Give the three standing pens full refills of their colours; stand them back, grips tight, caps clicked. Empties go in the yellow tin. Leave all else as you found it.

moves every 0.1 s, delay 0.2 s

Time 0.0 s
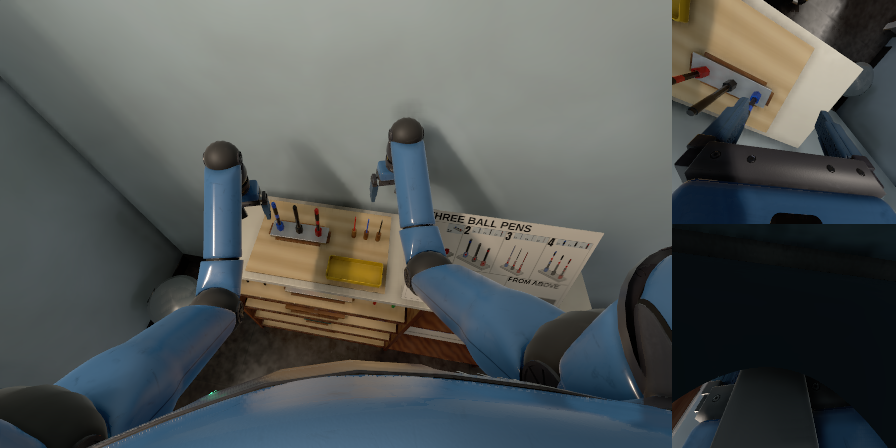C558 R538668382500600500599500512094e545632305 L437668364500600500401500488094e440635288

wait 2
R500500501 B500501499
R500500502500499500500 B499503497
R499499503 B498504496
R498499503500499500500 B498505495
R498499504 B498507494
R499499505500499500500 B498508492
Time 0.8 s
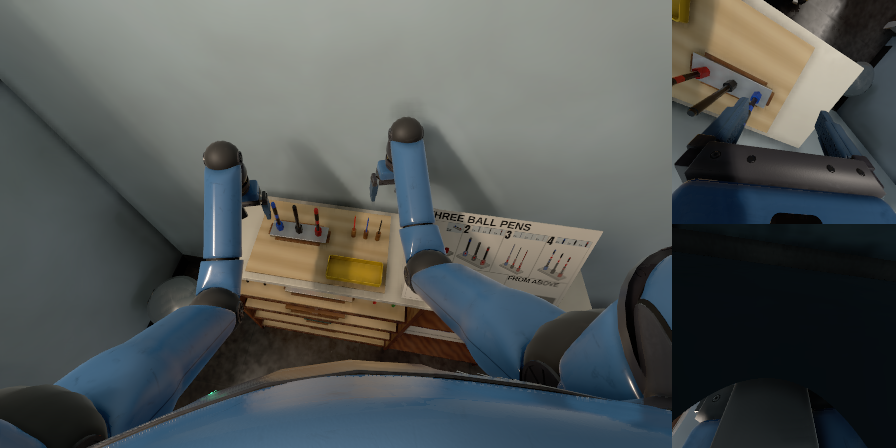C558 R538668383500600500599500513094e544631306 L437668364500600500401500488094e440635288

R499500506500498500500 B497509491
R499500507500497500500 B497510490
R498499507 B497511489
R498499508501498500500 L500499499 B497512488
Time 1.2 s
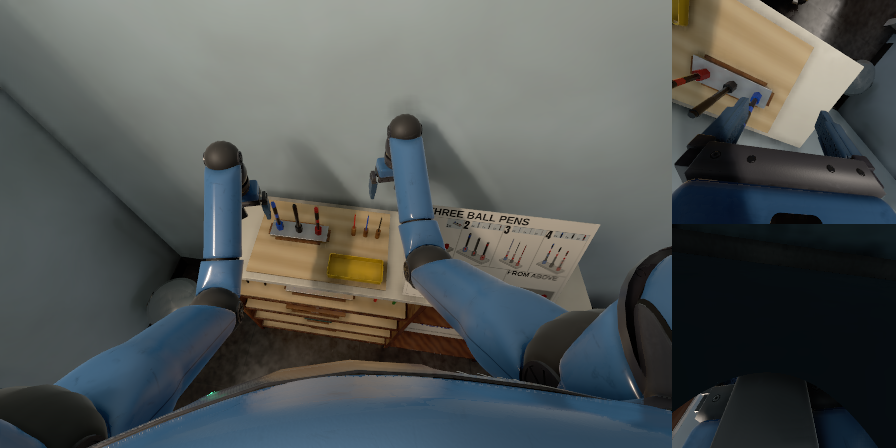C558 R537668385500600500599500516094e544630308 L437668364500600500401500488094e440635288

R498500509500497500500 B496513488
R498499509500497500500 B496513487
R497499509500497500500 B495514486
R497500509500497500500 B495515485
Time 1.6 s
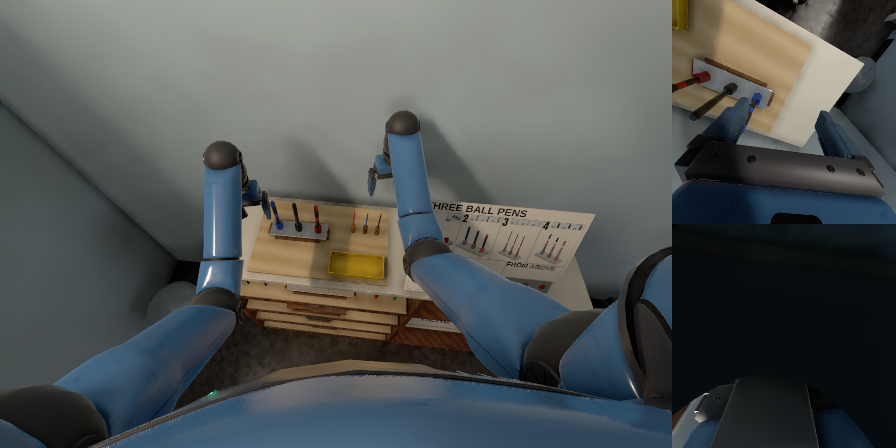C558 R537668389500600499598500519094e543627312 L437668364500600500401500488094e440635288

R497499510501497500500 B495515485
R497499511501497500500 B496515485
R497500511500497500500 B495516485
R497500511500497500500 B495516484
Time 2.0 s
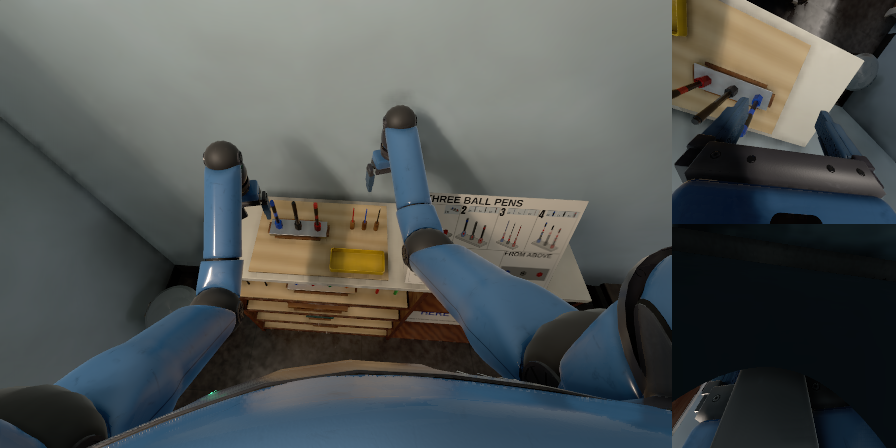C558 R535668394500600500597500524094e543623316 L437668364500600500401500488094e440635288

R496500511500497500500 B495516484
R497499510500497500500 B496516484
R497499510500497500500 B495516485
R496499510500497500500 B495515485
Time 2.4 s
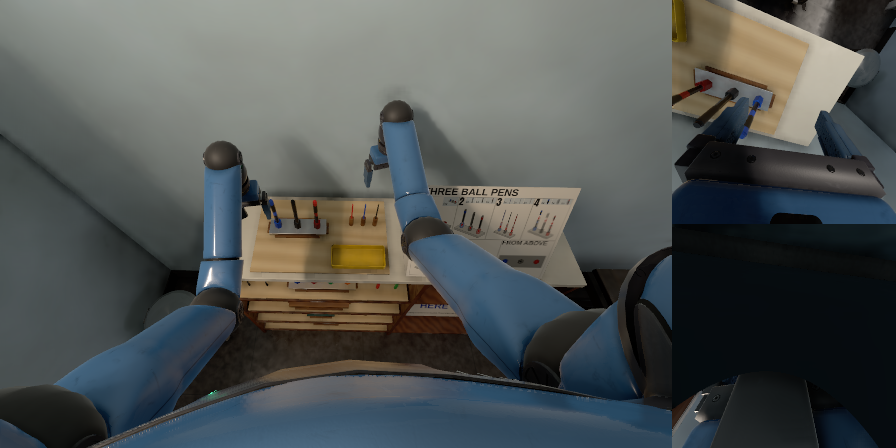C558 R534668399500600500596500528094e542619320 L437668364500600500401500488094e440635288

R496499510501497500500 B496515485
R497500509 B496514486
R497500509500498500500 B496514487
R496499508500497500500 B496513487
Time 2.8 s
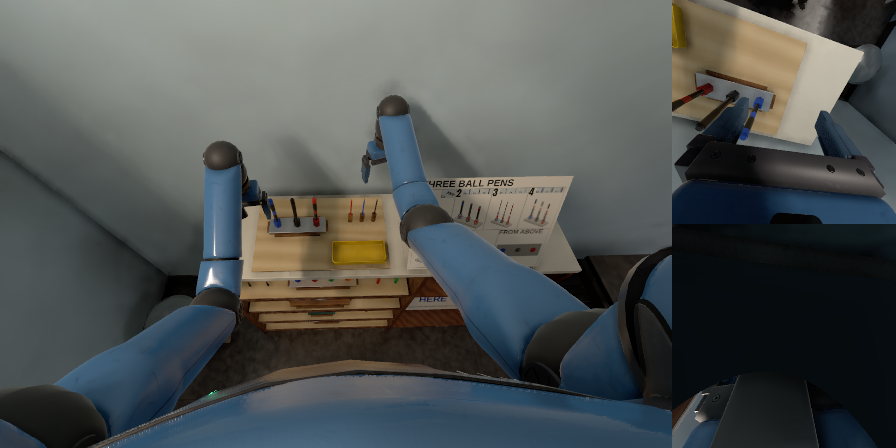C558 R532668403500600500595500533094e541614324 L437668364500600500401500488094e440635288

R496499508500497500500 B496512488
R497500507500498500500 B496511489
R498499506501498500500 B497510490
R498500505500498500500 B497509491
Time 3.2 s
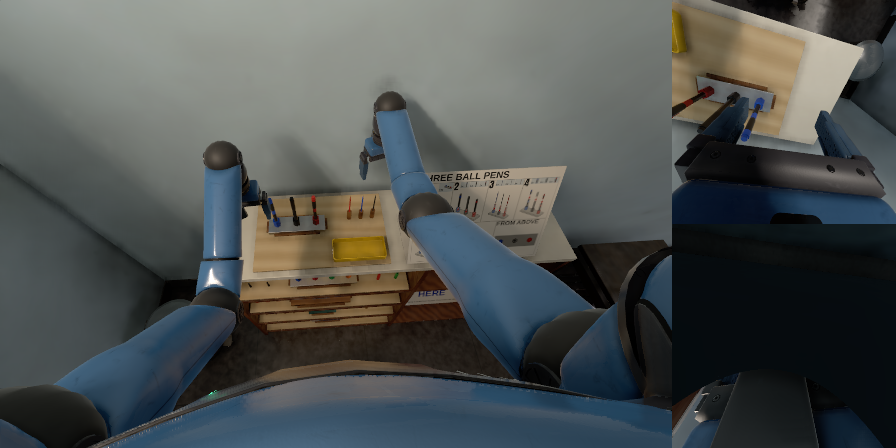C558 R531668407500600499593500536094e540609327 L437668364500600500401500488094e440635288

R498500506 B498508492
R498499505500499500500 B498507493
R498499504 B498506494
R499500502500499500500 B498505496
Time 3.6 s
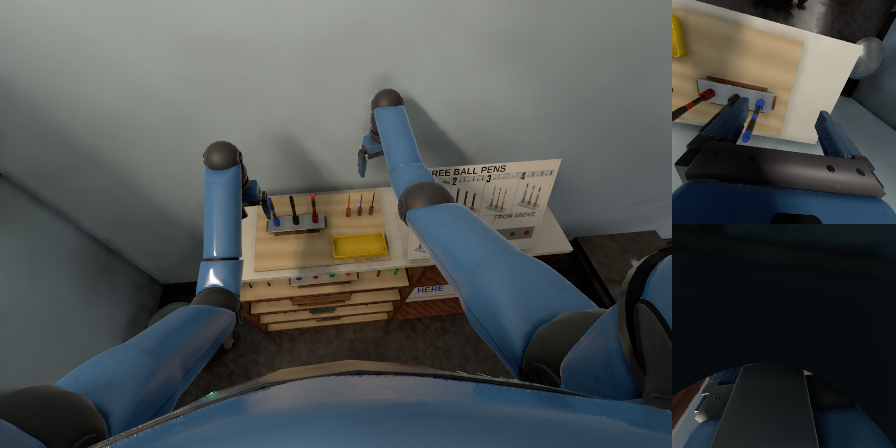C558 R530668409500600500592500538094e539605330 L437668364500600500401500488094e440635288

R500499501 B499503497
hold
hold
hold
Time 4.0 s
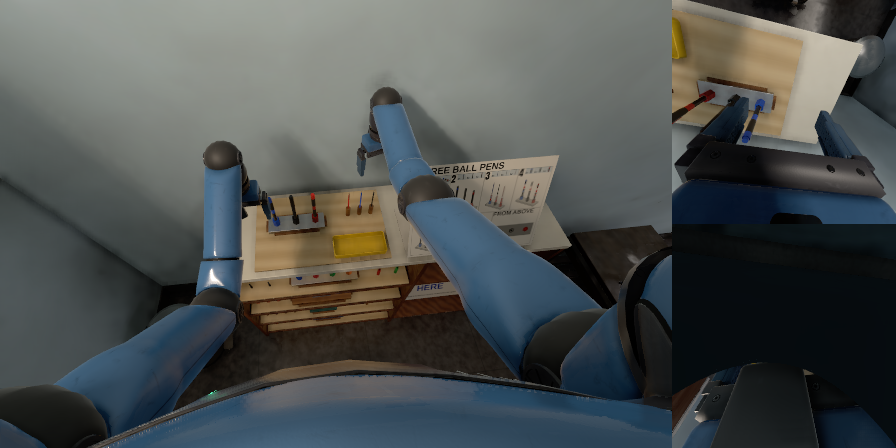C558 R530668410500600500592500539094e540604332 L437668364500600500401500488094e441635288

R493498497504501501460 L505496508501500500460
R483494492508502502460 L509492515502500500460
R475493487512503503460 L514489521501500500460
R470492484515504504500 L516487524499501500500
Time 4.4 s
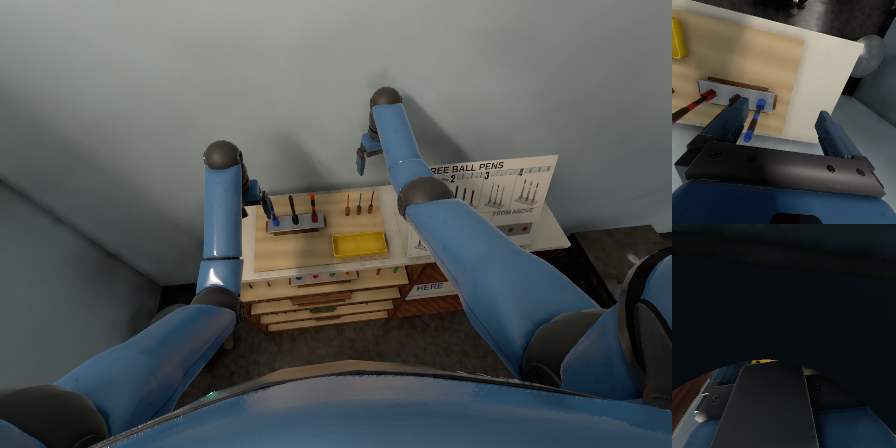C558 R527667409499600504592499538094e538611326 L438667366500600501401500488094e441633290

R467493483517505505500 L516487524499501500460
R466495483517505505460 L515489521499500500460
R466497482517504505464 L511491517
R465498482517504505500 L507494512
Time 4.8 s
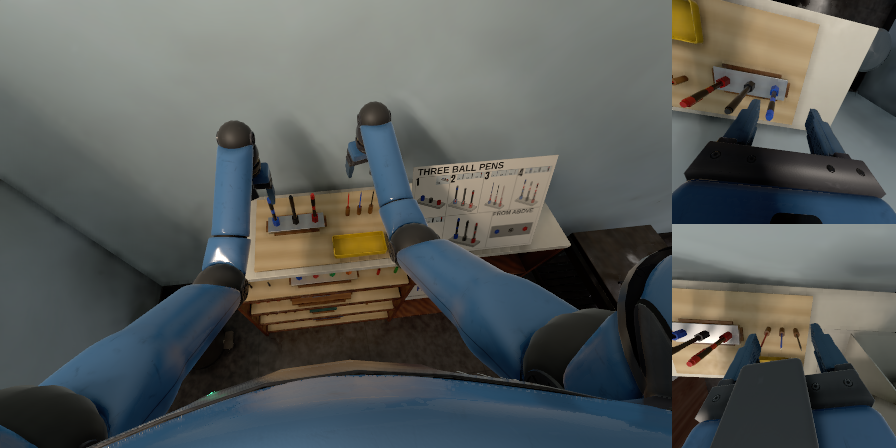C558 R514664403495596527595497532059e535628310 L445662376500600500401500489050e444626301

R465498482517504505500 L503497505
R465497481518504505500
R466497481518504505500
R466497481517505505500
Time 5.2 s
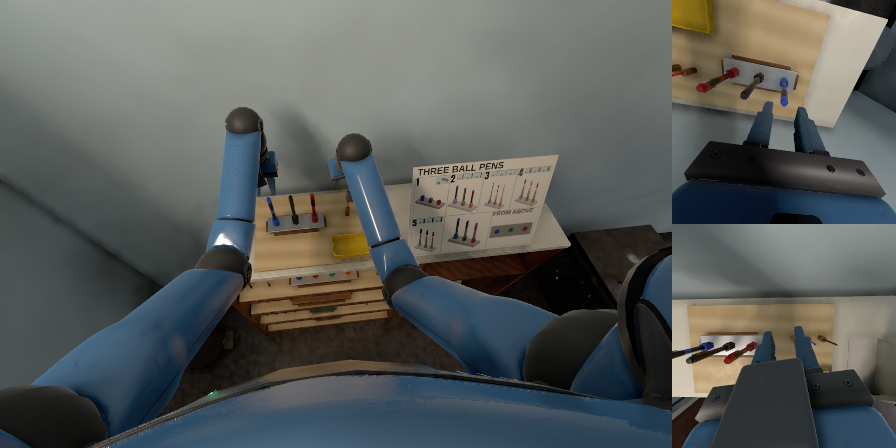C558 R499663395491586551597496525030e533638292 L448660381500600499401500488032e445623304

R466497482517505505500
R467498482517504505500
R468500482517504505500
R468503482517504504500
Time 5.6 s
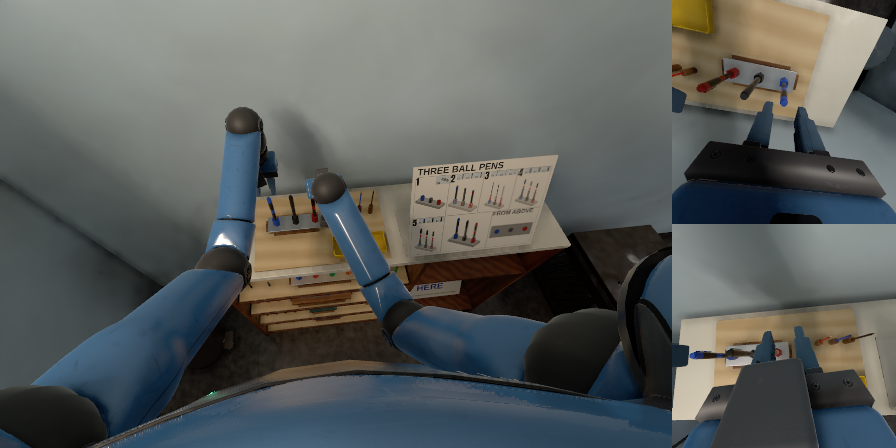C558 R484662388490569572599497517030e532643279 L448660381500600500401500488032e445623304

R466509479512503503500
R464516477507501502500
R464524477
R465529477501500501500
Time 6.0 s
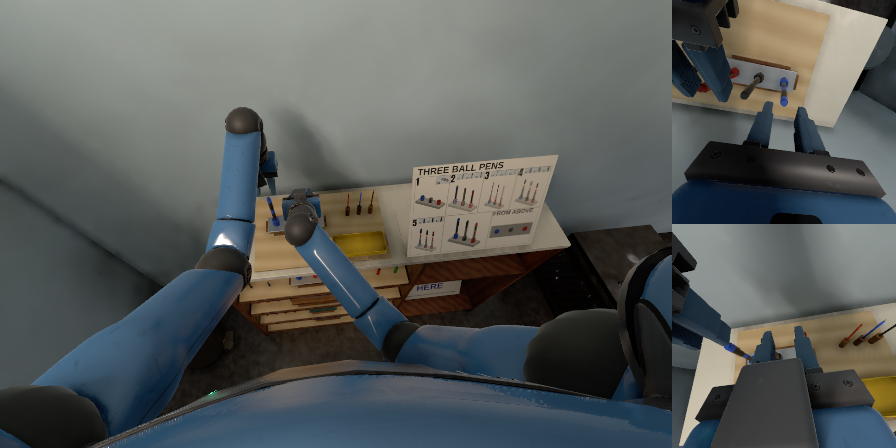C558 R469665379490552585599500511030e530644272 L448660381500600500401500488032e445623304

R468529479
R472526482
R480520487
R486513491
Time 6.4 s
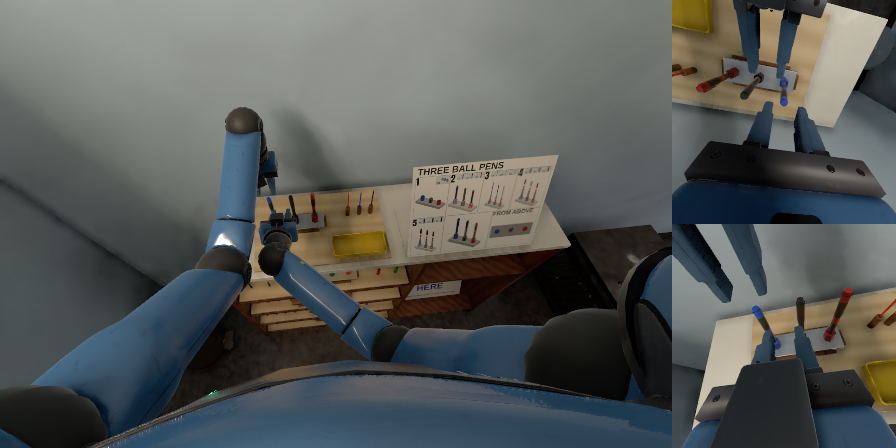C558 R455677369490550586599500511030e524643272 L448660381500600500401500488032e445623304

R493506495
hold
hold
R500506508 L500508501
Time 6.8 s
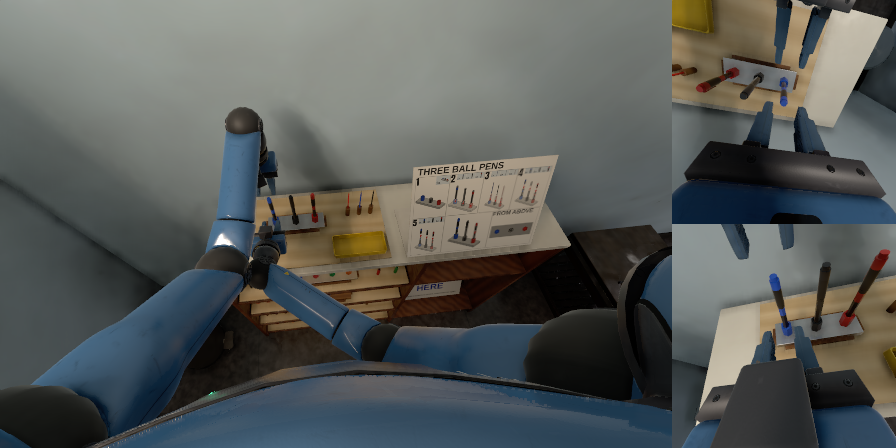C558 R449682366490550586599500511030e522642272 L448660381500600500401500488032e445623304

R498512517 L500517501
R497516524 L500522501
R497516525 L500522501501500500500
R498513523 L500522500
